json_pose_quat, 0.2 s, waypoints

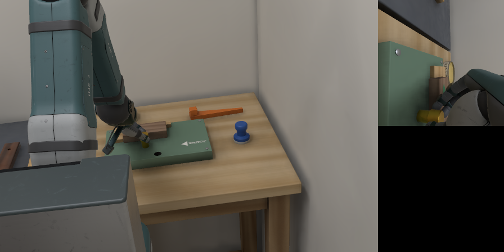R 562 -78 62, 34 -52 -79, 85 53 2, 18, tips 16 30 124, 21 63 126, 4 64 125. Base. Camera -573 -188 700, 88 -1 -48, -6 -99 -9
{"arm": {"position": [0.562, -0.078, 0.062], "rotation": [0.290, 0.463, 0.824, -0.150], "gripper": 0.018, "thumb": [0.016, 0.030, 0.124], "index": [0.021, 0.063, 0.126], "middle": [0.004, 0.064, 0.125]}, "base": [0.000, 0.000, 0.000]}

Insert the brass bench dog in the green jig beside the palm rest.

{"arm": {"position": [0.562, -0.078, 0.060], "rotation": [0.291, 0.462, 0.825, -0.150], "gripper": 0.004, "thumb": [0.017, 0.040, 0.121], "index": [0.020, 0.056, 0.124], "middle": [0.004, 0.062, 0.124]}}
